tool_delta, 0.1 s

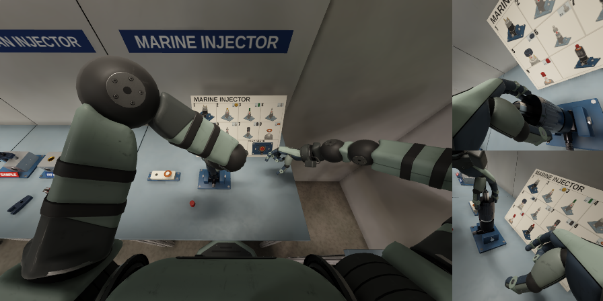R 179 519 298, -49 82 -28, -51 0 86, 36, tips 12 6 104, 13 72 106, 5 37 62, -8 34 55. L -55 526 315, 1 100 1, 55 0 -83, 63, tips 12 -2 105, 20 -77 105, 5 -77 106, -8 -34 55. Base. Head 0 54. Camera 677, 0 82 58, 100 0 0

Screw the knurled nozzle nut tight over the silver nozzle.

R500500500500500500501t500500500i500501500m500500500r500500500 L500500500500500500498t500500500i500502500m500502500r500500500 B500500500
